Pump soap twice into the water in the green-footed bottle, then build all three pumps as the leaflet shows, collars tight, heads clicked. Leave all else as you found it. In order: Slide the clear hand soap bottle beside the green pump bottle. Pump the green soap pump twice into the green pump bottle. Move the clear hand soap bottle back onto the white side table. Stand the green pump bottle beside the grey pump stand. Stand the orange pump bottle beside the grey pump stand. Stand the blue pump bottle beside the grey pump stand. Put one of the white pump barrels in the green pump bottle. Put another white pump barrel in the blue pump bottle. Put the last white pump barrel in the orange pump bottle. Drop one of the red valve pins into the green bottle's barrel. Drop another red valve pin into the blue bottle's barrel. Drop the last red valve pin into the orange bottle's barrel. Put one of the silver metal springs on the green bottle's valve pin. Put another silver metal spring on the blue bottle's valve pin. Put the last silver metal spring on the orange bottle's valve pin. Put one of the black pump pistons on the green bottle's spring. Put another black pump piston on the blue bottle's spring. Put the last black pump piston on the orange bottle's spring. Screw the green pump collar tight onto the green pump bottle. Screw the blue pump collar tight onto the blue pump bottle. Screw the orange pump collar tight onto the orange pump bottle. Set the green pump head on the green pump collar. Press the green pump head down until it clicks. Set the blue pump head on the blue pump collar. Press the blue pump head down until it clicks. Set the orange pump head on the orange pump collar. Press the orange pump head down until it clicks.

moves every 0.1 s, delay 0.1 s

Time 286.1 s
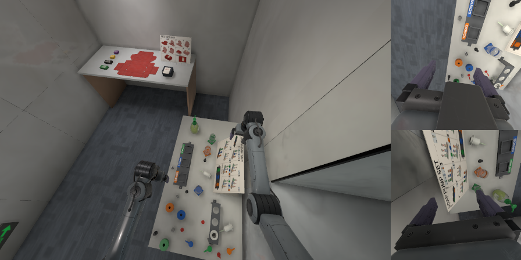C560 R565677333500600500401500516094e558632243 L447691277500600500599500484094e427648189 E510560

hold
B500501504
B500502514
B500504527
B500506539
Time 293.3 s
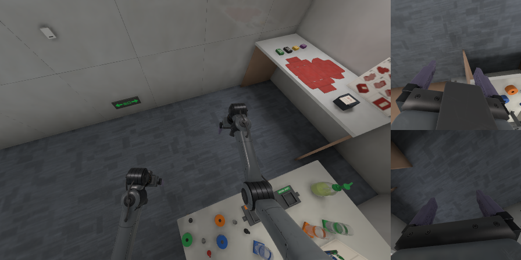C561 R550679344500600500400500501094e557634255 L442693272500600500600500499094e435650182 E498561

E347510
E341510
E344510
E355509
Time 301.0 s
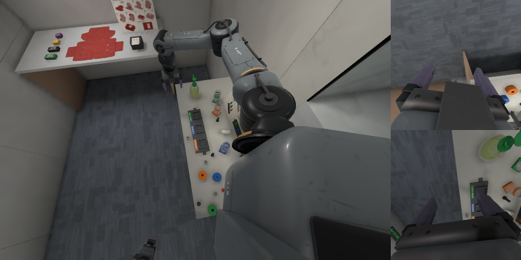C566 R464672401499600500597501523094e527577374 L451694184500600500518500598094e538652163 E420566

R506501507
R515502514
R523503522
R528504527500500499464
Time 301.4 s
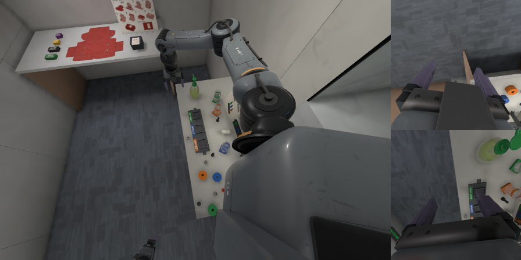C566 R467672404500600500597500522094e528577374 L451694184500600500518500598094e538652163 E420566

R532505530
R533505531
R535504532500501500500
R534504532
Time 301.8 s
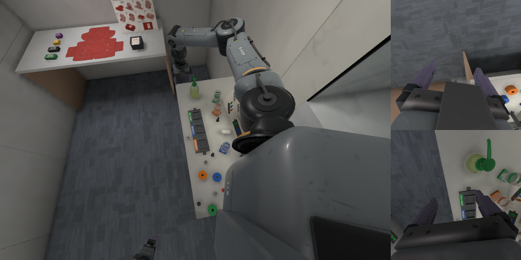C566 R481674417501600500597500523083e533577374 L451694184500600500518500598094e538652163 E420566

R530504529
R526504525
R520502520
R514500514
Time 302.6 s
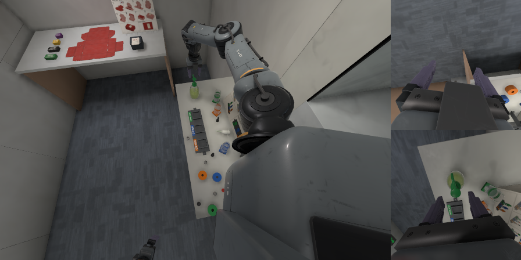C566 R498676433500600500598500522058e532579374 L451694184500600500518500598094e538652163 E420566

hold
R500510500
R500521501
R499527500
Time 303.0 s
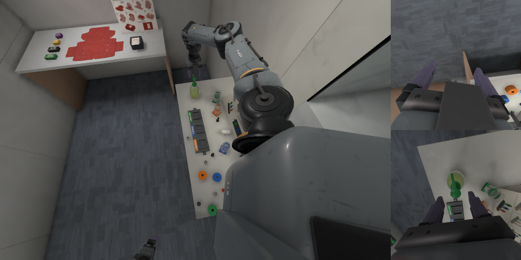C566 R498678434501600500598500522058e531580374 L451695184500600500518500598094e538652163 E420566

R499528500
R500526500e488513495
R501523500e490513495
R500518500
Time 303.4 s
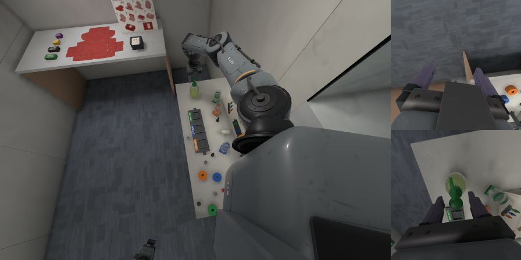C566 R498690434501600500598499522058e525587372 L451694184500600500518500598094e538652163 E420566

R500515500500500500496
R500512501
R499511500
hold
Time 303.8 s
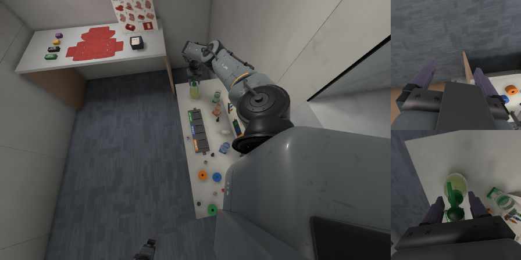C566 R498697434501600499598500522058e520594369 L451694184500600500518500598094e538652163 E420566

R500502500501500500496
R501500501501500500496
R501500500500500500496
R500500500500500500496
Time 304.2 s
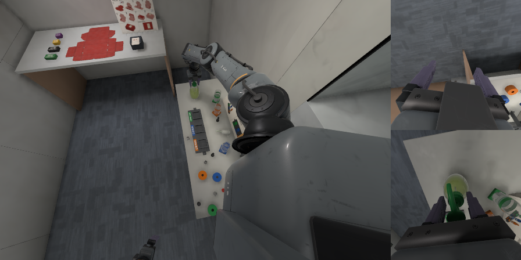C566 R498699434501600500598499522050e520595369 L451694184500600500518500598094e538652163 E420566

R500500500500500500496
R500500500500500500496
R500500500500500500496
R500500500500500500496
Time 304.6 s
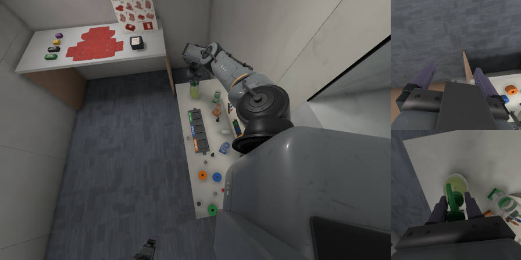C566 R498699434501600500598499522042e520595368 L451694184500600500518500598094e538652163 E420566

R500500500500500500496
R500500500500500500496
R500500500500500500496
hold
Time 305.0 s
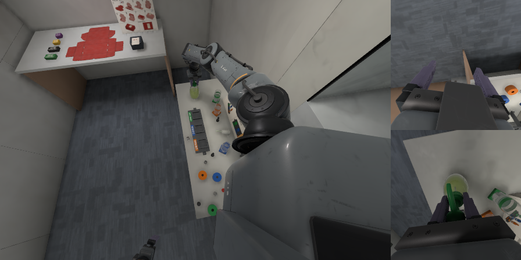C566 R498699434500600500598499522034e520595368 L451694184500600500518500598094e538652163 E420566

R500500500500500500496
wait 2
R500496500
R500493501
R500491502
R500491501
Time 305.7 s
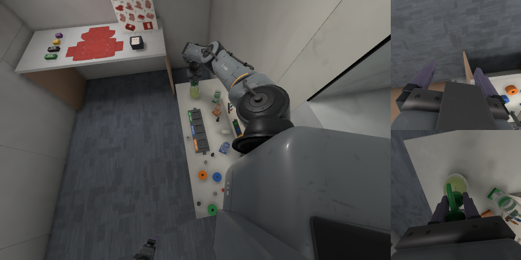C566 R498698434501600500598499522034e520593369 L451694184500600500518500598094e538652163 E420566

R499493500
hold
hold
hold
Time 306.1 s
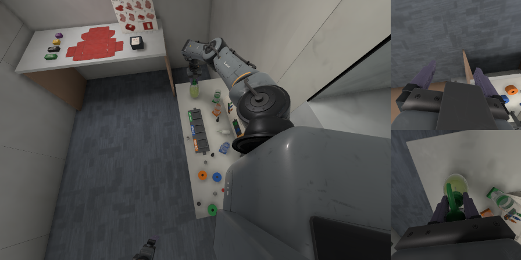C566 R498695434500600500598499522034e522591370 L451694184500600500518500598094e538652163 E420566

R503499500500507500500
R505499500500513500500
R507499499500516500500
R506499498500518500500
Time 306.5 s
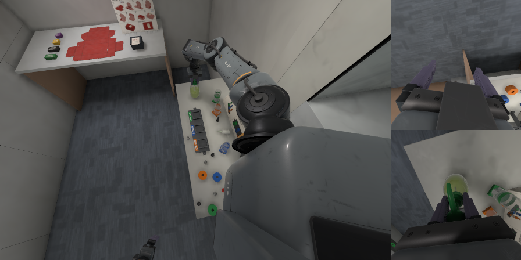C566 R499696433501600500599499512034e523591370 L451694184500600500518500598094e538652163 E420566

R508499499500519500500
R507499498500518500500
R508499499500518500500
R506499499500519501500
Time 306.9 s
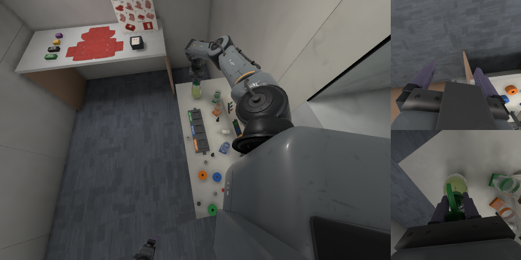C566 R502696432501600500599499484034e528590372 L451694184500600500518500598094e538652163 E420566

R507499499500519500500
R507499498500518500500
R507499498500518500500
R508498499500518500500
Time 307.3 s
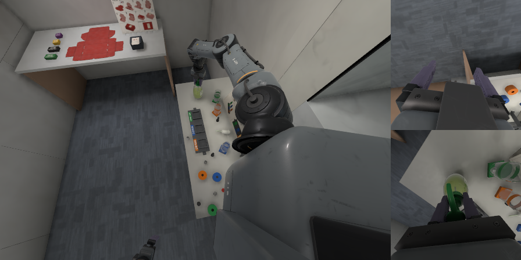C566 R505696432500600500590500456034e533589372 L451694184500600500518500598094e538652163 E420566

R507499498500518500500
R507499498500519500500
R507499499500519500500
R507499499500518500500
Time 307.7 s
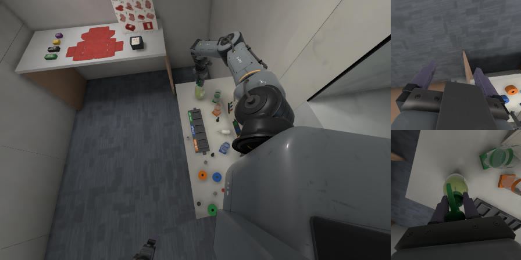C566 R509696431500600500574500432034e537587373 L451694184500600500518500598094e538652163 E420566

R508499499500518500500
R508499498500518500500
R508499498500518500500
R508498498500518500500
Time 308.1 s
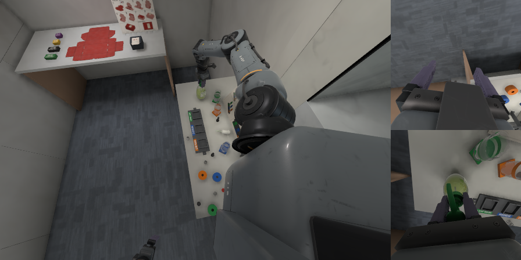C566 R512696430500600500552500414034e540586373 L451694184500600500518500598094e538652163 E420566

R509499498500519500500
R509499498500519500500
R509499498500518500500
R509499498500518500500
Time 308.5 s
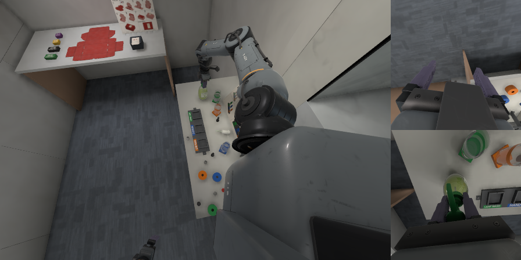C566 R516696429500600500525500403034e544583374 L451694184500600500518500598094e538652163 E420566

R508499498500519500500
R508499498500519500500
R508499498500518500500
R510499498500517500500
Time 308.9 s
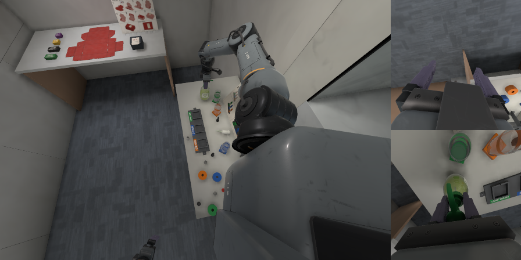C566 R520696428500600500496500400034e547580374 L451694184500600500518500598094e538652163 E420566

R510500498500515500500
R512502497500511500500
R512504497500506500500
R510504497
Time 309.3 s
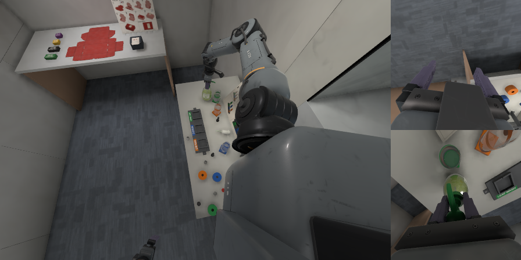C566 R524697427500600500474500403034e549578374 L451694184500600500518500598094e538652163 E420566

R507504498
R505503499
hold
R501500501
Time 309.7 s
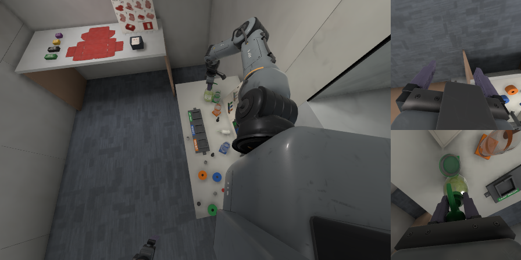C566 R528699425500600500472500404034e550577374 L451694184500600500518500598094e538652163 E420566

hold
hold
R500500500501500500519
hold
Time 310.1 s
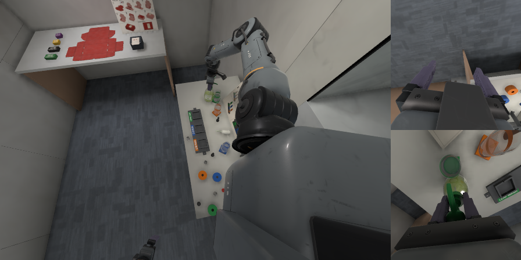C566 R528699425500600500472500404034e550577374 L451694184500600500518500598094e538652163 E420566

hold
hold
hold
hold
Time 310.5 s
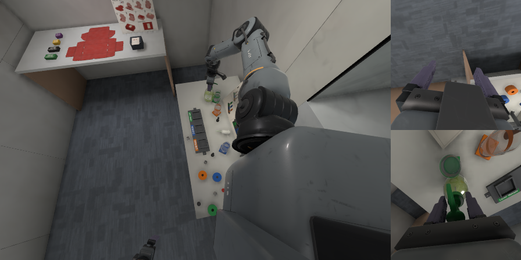C566 R528699425500600500472500404053e550577374 L451694184500600500518500598094e538652163 E420566

hold
hold
R500491500
R500480500
R500469501
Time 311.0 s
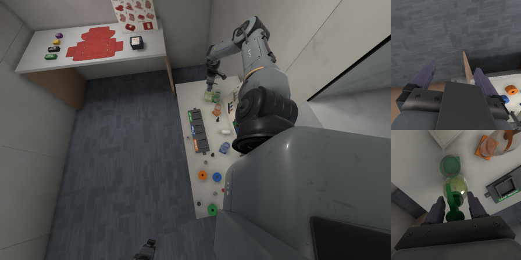C566 R528696425500600500472501404053e552573374 L451694184500600500518500598094e538652163 E420566

R499465500
R500467499
R500472498499500500496
R498479494499501500500e509485497
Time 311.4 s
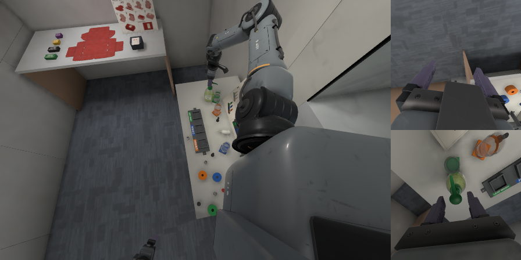C566 R528683425500600501472501404053e555564373 L451694184500600500518500598094e538652163 E420566

R495485488500502500500
R494493482500503500500
R494499479500503500496
R494501479499503500500
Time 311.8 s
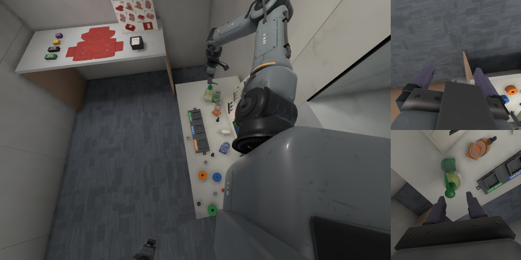C566 R526676421500600501470501405049e558557372 L451694184500600500518500598094e538652163 E420566

R495500482499503500496
R497500490
R499502498500500500496
hold
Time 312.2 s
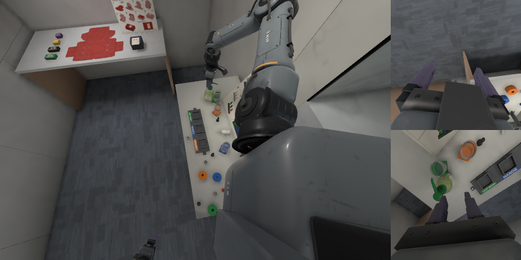C566 R524677413500600500466500406041e560555371 L451694184500600500518500598094e538652163 E420566

R500501500500500500496
hold
R500500500500500500496
hold
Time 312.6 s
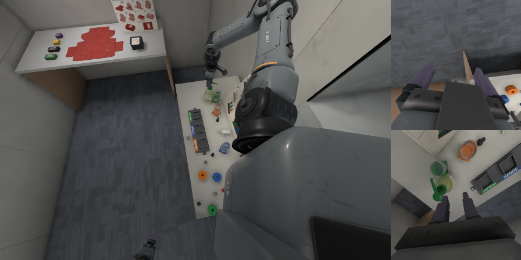C566 R524677413500600500466500406033e560555371 L451694184500600500518500598094e538652163 E420566

R500500500500500500496
hold
R500500500500500500496
hold
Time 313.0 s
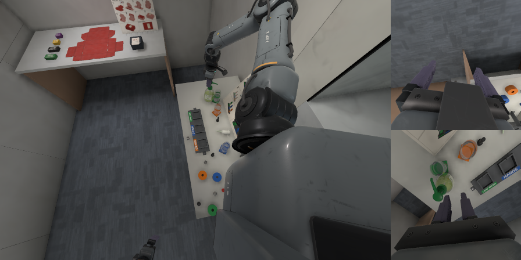C566 R524677413500600500466500406021e560555371 L451694184500600500518500598094e538652163 E420566

R500500500500500500496
hold
R500500500500500500496
R501500502
